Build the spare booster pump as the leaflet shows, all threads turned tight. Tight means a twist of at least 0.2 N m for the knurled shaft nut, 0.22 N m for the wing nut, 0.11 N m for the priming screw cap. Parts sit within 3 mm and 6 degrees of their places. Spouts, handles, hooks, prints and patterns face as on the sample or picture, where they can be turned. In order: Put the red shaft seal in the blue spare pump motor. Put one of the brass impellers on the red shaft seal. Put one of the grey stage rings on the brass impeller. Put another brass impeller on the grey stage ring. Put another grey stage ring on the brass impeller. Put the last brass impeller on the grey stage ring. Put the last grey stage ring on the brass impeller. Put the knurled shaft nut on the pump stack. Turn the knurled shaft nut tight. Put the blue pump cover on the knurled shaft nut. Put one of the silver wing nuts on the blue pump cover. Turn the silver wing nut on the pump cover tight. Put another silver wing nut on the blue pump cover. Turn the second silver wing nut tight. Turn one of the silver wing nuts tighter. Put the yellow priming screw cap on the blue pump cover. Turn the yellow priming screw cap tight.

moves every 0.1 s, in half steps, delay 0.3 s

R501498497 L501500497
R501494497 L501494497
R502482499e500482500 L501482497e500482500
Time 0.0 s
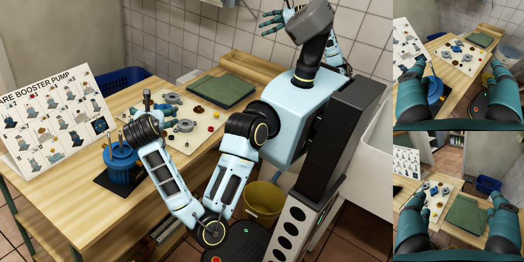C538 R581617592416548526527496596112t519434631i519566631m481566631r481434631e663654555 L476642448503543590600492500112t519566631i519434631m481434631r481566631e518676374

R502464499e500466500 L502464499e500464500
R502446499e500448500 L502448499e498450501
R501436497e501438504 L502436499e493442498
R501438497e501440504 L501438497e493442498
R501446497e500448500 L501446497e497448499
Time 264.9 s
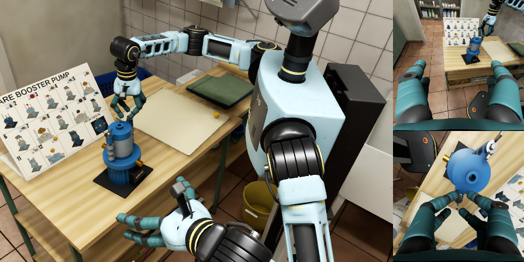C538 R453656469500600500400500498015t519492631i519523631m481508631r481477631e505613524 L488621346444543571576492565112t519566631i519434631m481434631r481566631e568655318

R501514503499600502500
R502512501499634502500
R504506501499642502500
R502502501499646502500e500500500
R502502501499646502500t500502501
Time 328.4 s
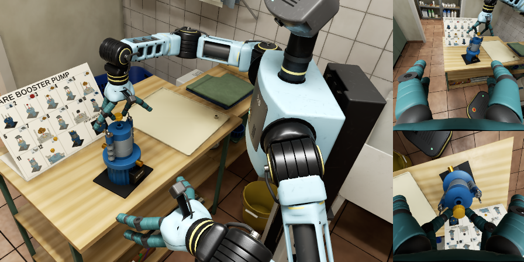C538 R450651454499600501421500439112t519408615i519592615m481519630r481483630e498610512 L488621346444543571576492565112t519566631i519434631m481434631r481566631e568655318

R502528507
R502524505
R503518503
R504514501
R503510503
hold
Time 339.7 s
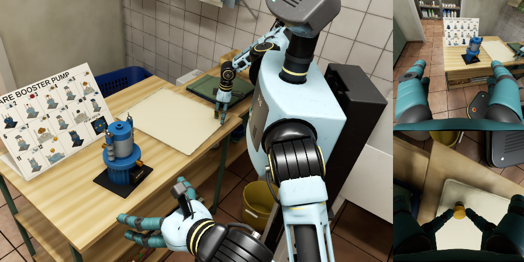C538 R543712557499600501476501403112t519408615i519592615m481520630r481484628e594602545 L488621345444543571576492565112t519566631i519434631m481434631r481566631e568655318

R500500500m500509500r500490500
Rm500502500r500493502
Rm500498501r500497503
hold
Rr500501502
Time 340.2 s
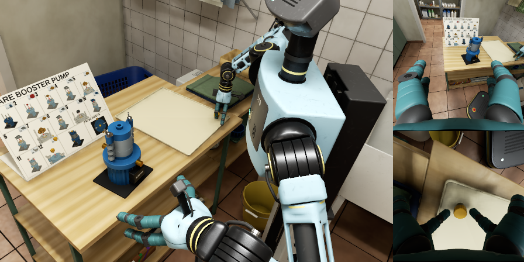C538 R543714557500600500476500403112t519408615i519592615m481530630r481473628e594602546 L488621346444543571576492565112t519566631i519434631m481434631r481566631e568655318

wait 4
R499500497
hold
R499500497
hold
hold
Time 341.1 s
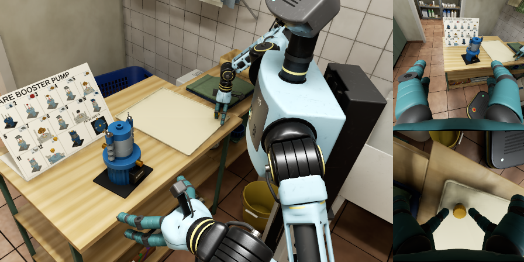C538 R543714557500600500476500403112t519408615i519592615m481527631r481473631e593602546 L488621346444543571576492565112t519566631i519434631m481434631r481566631e568655318

hold
R500480500
R501462498
R503444499
R501440498
R500450500
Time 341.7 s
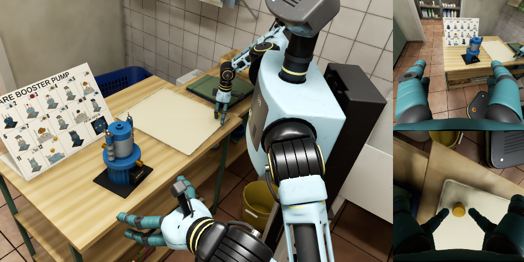C538 R543711557500600500476500403112t519408615i519592615m481527631r481473631e595601545 L488621346444543571576492565112t519566631i519434631m481434631r481566631e568655318

R500464500e522492485
R500480500
hold
hold
hold
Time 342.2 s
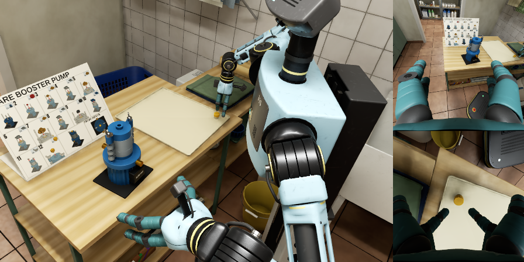C538 R543701557500600500476500403112t519408615i519592615m481527631r481473631e600598541 L488621346444543571576492565112t519566631i519434631m481434631r481566631e568655318

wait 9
R500516500
R498532499
R498546499
R498548499
R498542499
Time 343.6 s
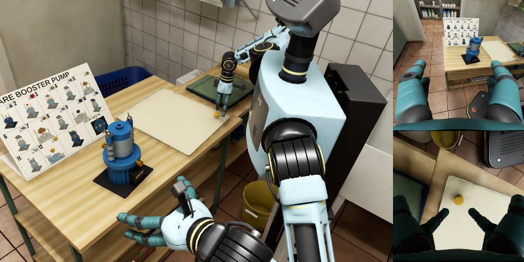C538 R543703557500600500476500403112t519408615i519592615m481527631r481473631e599598542 L488621346444543571576492565112t519566631i519434631m481434631r481566631e568655318

R500532500
R500524500
R500518500
R500512500
hold
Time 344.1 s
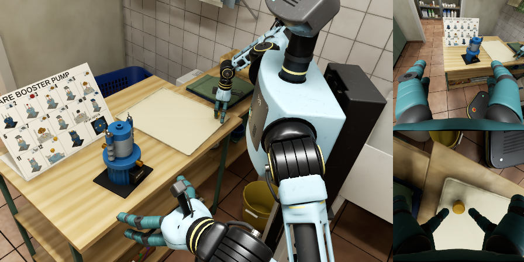C538 R543712557500600500476500403112t519408615i519592615m481527631r481473631e594601545 L488621346444543571576492565112t519566631i519434631m481434631r481566631e568655318

hold
hold
R503500499
R505500498
hold
hold
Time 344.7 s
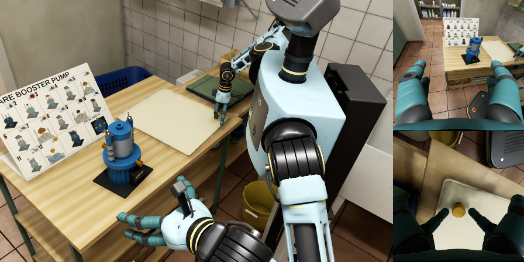C538 R543714557500600500476500403112t519408615i519592615m481527631r481473631e593602546 L488621346444543571576492565112t519566631i519434631m481434631r481566631e568655318

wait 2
Rm500492502r500508502
Rm500484496r500516496
Rm500484496r500516496
Rm500484495r500516495
Rm500484494r500516494
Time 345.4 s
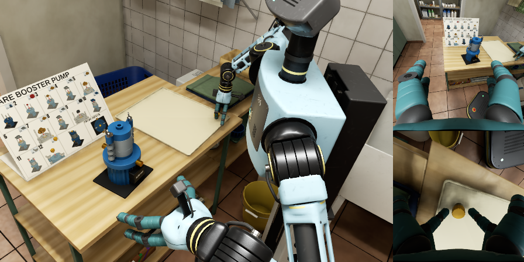C538 R543714557500600500476500403112t519408615i519592615m481524632r481477632e593602546 L488621346444543571576492565112t519566631i519434631m481434631r481566631e568655318

hold
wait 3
R500472500e524492487
R497444497500496500500
R481418483500470500500
R461406465500440500500
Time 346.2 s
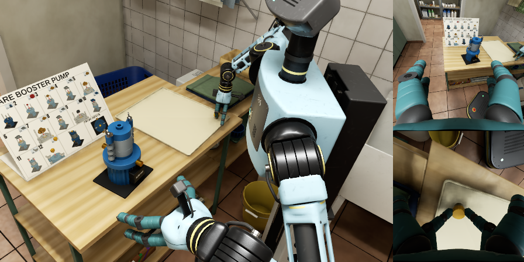C538 R543712557500600500476500403112t519408615i519592615m481518630r481482631e594601545 L488621346444543571576492565112t519566631i519434631m481434631r481566631e568655318

R441408452500412500500e505480493
R429418443500396500500e492492504
R424426439500390500500e478498514
R424430439500386500500e466506520
R424432437500386500500e458512523
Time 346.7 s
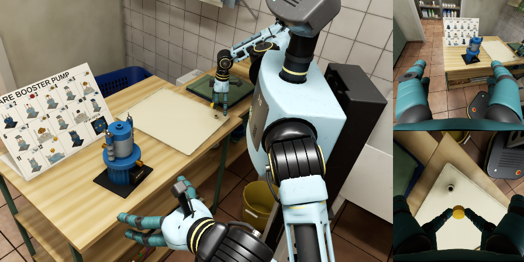C538 R534694549500600501521501402112t519408615i519592615m481518630r481482631e598597542 L488621346444543571576492565112t519566631i519434631m481434631r481566631e568655318

R423434437500386500500e450518527
R423434437500386500500e445522529
R424436437500386500500
R425438436500386500500
R425442436500388500500
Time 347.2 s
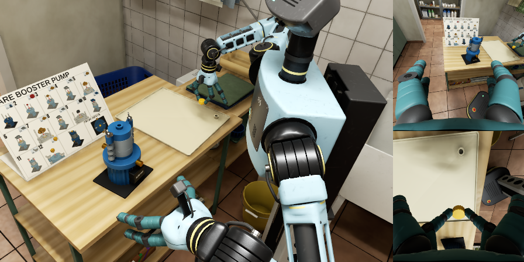C538 R515677535500600501592501461112t519408615i519592615m481518630r481482631e589599548 L488621346444543571576492565112t519566631i519434631m481434631r481566631e568655318

R428446434498388499500
R431450431498388499500
R433454432500388500500
R433458430500388500500
R435462431500388500500
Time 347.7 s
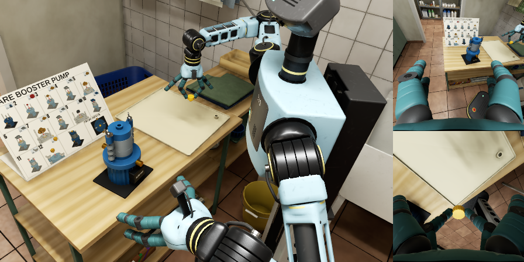C538 R501666522500600501593500537112t519408615i519592615m481518630r481482631e570605553 L488621346444543571576492565112t519566631i519434631m481434631r481566631e568655318

R437466427500388500500
R439468428500388500500e396518482
R441472426500388500500
R441474426500388500500
R442478424499388502500
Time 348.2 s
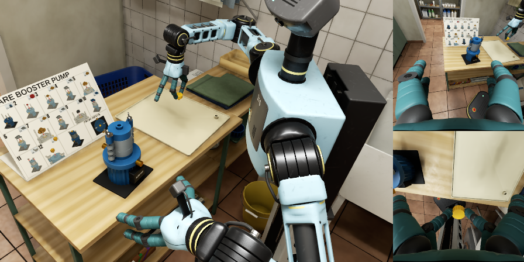C538 R484657504500600501523499597112t519408615i519592615m481518630r481482631e546611552 L488621346444543571575492565112t519566631i519434631m481434631r481566631e568655318

R442480423497388501500
R444484423500388500500
R447486422500390500500
R447488422499390502500e425492442
R448490420497388501500e431494438
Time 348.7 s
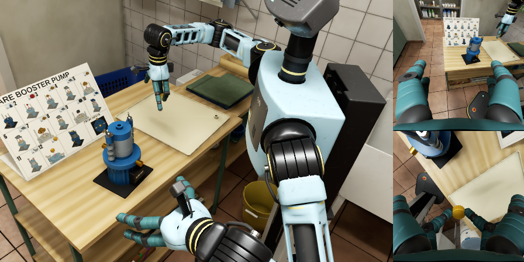C538 R472653489500600501448499585112t519408615i519592615m481518630r481482631e524613543 L488621346444543571575492565112t519566631i519434631m481434631r481566631e568655318

R448492420499388502500e433492432
R449494421500388500500
R449498421500388500500
R450500419499388502500
R453502422497392501500
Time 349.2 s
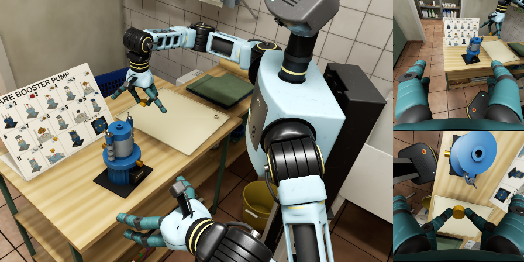C538 R460651471500600501401500516112t519408615i519592615m481518630r481482631e508612528 L488621346444543571575492565112t519566631i519434631m481434631r481566631e568655318

R461500435497412501500
R472500454499434502500
R485500476499462502500
hold
hold
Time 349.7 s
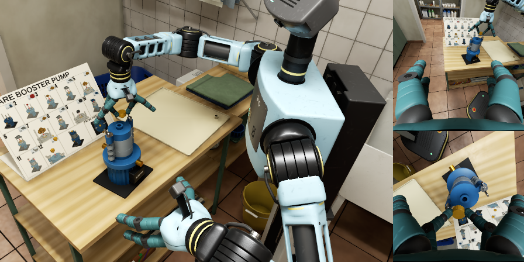C538 R449651454500600501419501442112t519408615i519592615m481518630r481482631e498611512 L488621345444543571575492565112t519566631i519434631m481434631r481566631e568655318

hold
R502500501
R502500501
hold
hold
hold
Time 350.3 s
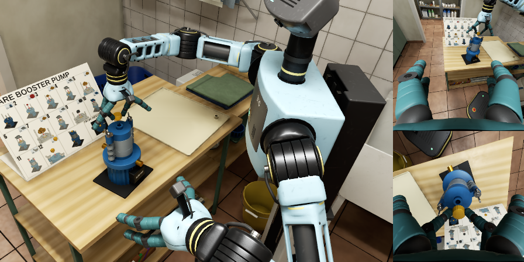C538 R449651454500600501421500439112t519408615i519592615m481518630r481482631e498610511 L488621346444543571576492565112t519566631i519434631m481434631r481566631e568655318

R505498504
R504498506
hold
hold
hold
R506512502
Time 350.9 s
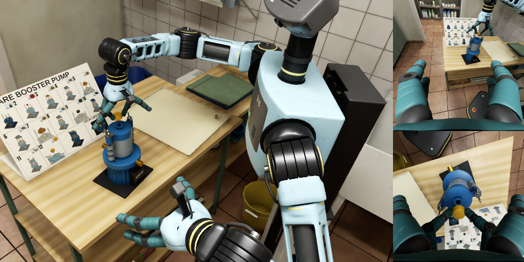C538 R449651454500600501421500439112t519408615i519592615m481518630r481482631e498610511 L488621345444543571576492565112t519566631i519434631m481434631r481566631e568655318

R506526502
R506530502
R503524503
R503518503
R503514503
R504510501
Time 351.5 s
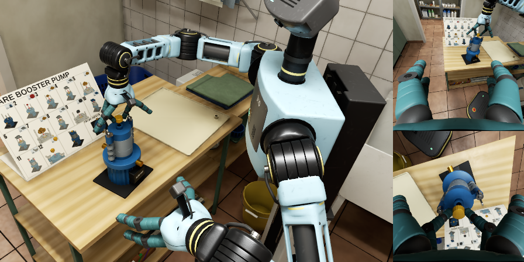C538 R450655454500600501421500439112t519408615i519592615m481518630r481482631e498613512 L488621345444543571576492565112t519566631i519434631m481434631r481566631e568655318

hold
hold
hold
R501492504
R501480504
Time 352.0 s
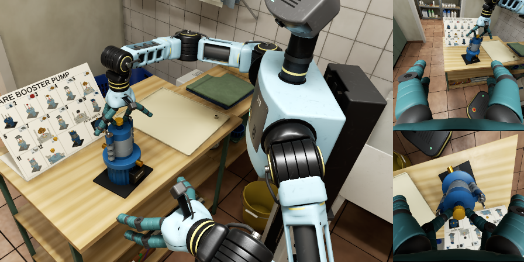C538 R450657454499600501421500439112t519408615i519592615m481519630r481483630e498613512 L488621345444543571576492565112t519566631i519434631m481434631r481566631e568655318

R499468502
R500464500
R502474501
hold
R501496503
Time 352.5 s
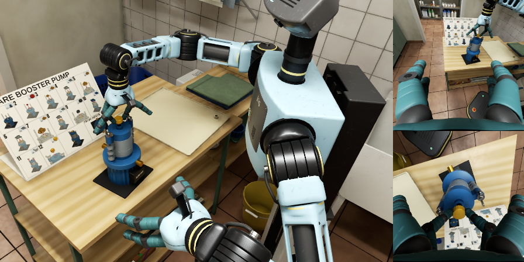C538 R449653454500600501421500439112t519408615i519592615m481519630r481483630e498611512 L488621346444543571576492565112t519566631i519434631m481434631r481566631e568655318

hold
hold
hold
R504512501
R504524501
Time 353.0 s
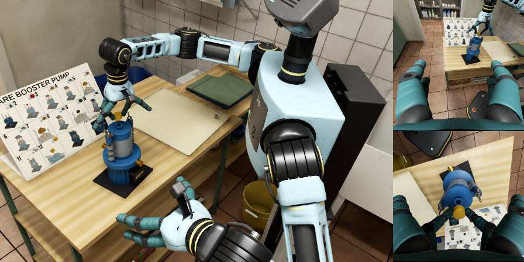C538 R449651454500600501421500439112t519408615i519592615m481519630r481483630e498610511 L488621346444543571576492565112t519566631i519434631m481434631r481566631e568655318

R504530501
R504526501
R503520503
R503514503
hold
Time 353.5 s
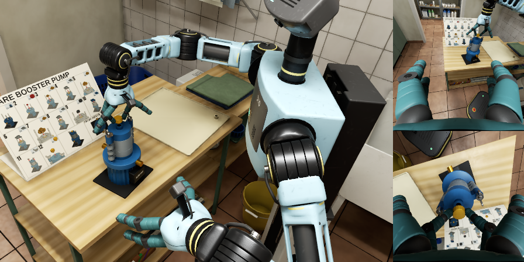C538 R449656454500600501421500439112t519408615i519592615m481519630r481483630e498612512 L488621346444543571576492565112t519566631i519434631m481434631r481566631e568655318

R501508503
hold
R501506504
hold
R501504504
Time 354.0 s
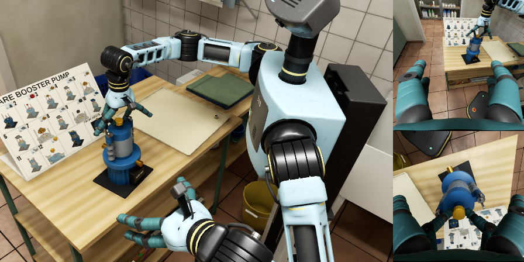C538 R450657454499600501421500439112t519408615i519592615m481518630r481483630e498613512 L488621345444543571576492565112t519566631i519434631m481434631r481566631e568655318

R501492504
R501480504
R501468503
R501464503
R504474501
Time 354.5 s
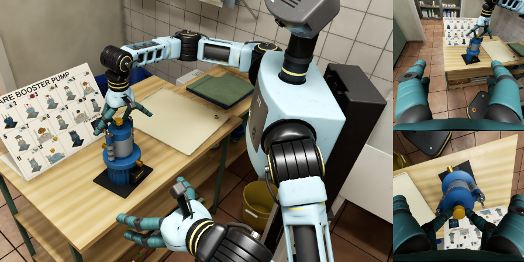C538 R449656454500600501421500439112t519408615i519592615m481518630r481483630e498613512 L488621346444543571576492565112t519566631i519434631m481434631r481566631e568655318

hold
hold
R501498503
hold
hold
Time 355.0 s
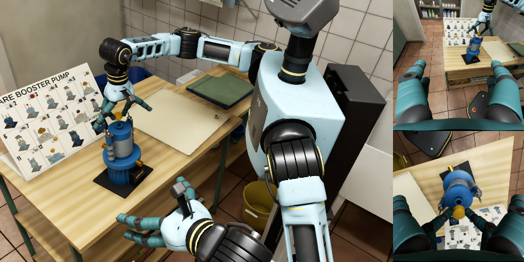C538 R449651454500600501421500439112t519408615i519592615m481518630r481483630e498610512 L488621345444543571576492565112t519566631i519434631m481434631r481566631e568655318

hold
R504512501
R504526501
R504530501
R504526501
R504520501
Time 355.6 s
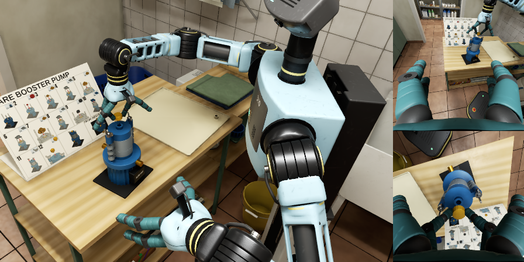C538 R449653454500600501421500439112t519408615i519592615m481518630r481483630e498611512 L488621345444543571576492565112t519566631i519434631m481434631r481566631e568655318

R502514501
R501508503
hold
R501502504
hold
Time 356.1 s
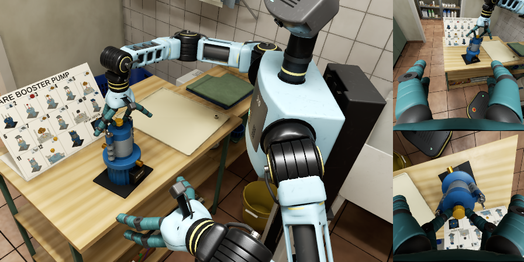C538 R450657454500600501421500439112t519408615i519592615m481518630r481482630e498613512 L488621345444543571576492565112t519566631i519434631m481434631r481566631e568655318

hold
R494502500500548500500
R484502497500598500500
R478502496500634500500
R477502500499644502500
R476502507499646502500
R479500512499646502500
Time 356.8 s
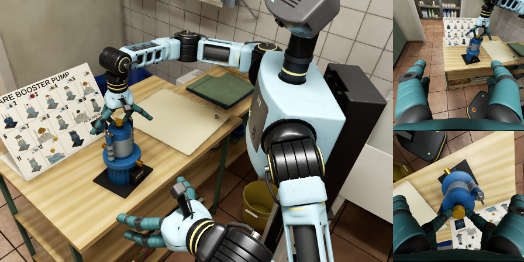C538 R448657453500600501405500470112t519408615i519592615m481518630r481482630e497613509 L488621345444543571576492565112t519566631i519434631m481434631r481566631e568655318

R481500517499646502500
R484500522499644502500
R489500526499644502500
R494500528499646502500
R501500528499646502500
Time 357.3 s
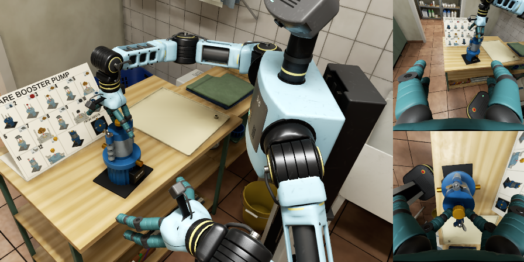C538 R443657454500600501431500572112t519408615i519592615m481518630r481482630e497614507 L488621345444543571576492565112t519566631i519434631m481434631r481566631e568655318

R505500527499646502500
R510500525499644502500
R515500522500644500500e509518516
R521500520500644500500
R522500516500644500500
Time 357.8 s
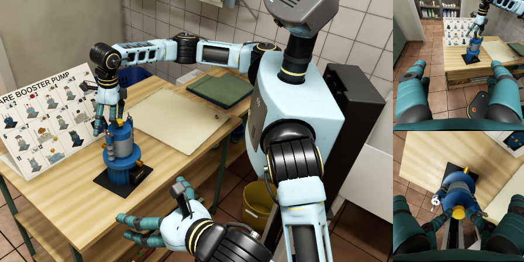C538 R441657460500600500534500594112t519408615i519592615m481518630r481482630e498615511 L488621346444543571576492565112t519566631i519434631m481434631r481566631e568655318

R525500509500644500500
R526500505500644500500e505496515
R526500499500644500500e504492512
R525500494500644500500e504500508
R523500489500646500500e501500503
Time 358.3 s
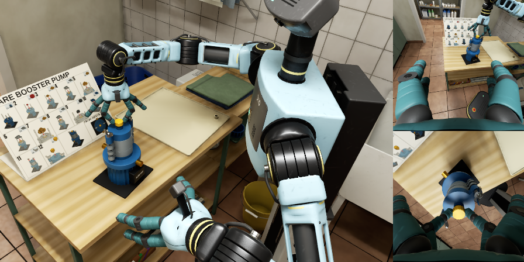C538 R446657463499600500599501511112t519408615i519592615m481518630r481483630e500618515 L488621346444543571576492565112t519566631i519434631m481434631r481566631e568655318

R519500483498646499500e498492499
R513500481498646499500
R510500478497644501500
R504500478500644500500
R499500478500636500500
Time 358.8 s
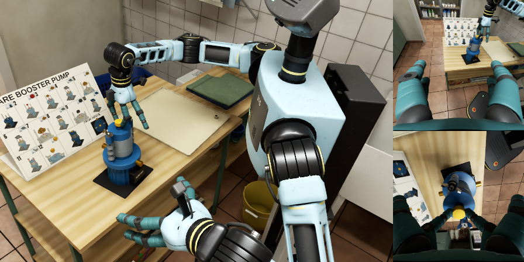C538 R451658461499600501554501416112t519408615i519592615m481518630r481483630e501617516 L488621346444543571576492565112t519566631i519434631m481434631r481566631e568655318

R496500486500596500500
hold
hold
hold
hold
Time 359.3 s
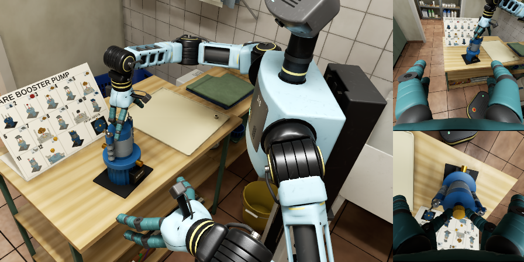C538 R451658456500600501464501407112t519408615i519592615m481518630r481483630e499618513 L488621345444543571576492565112t519566631i519434631m481434631r481566631e568655318

Rm500504500r500495500
Rm500510500r500490500
Rm500509499r500491499
Rm500508499r500493500
Rm500501501r500499501
R504498499m500497501r500502501
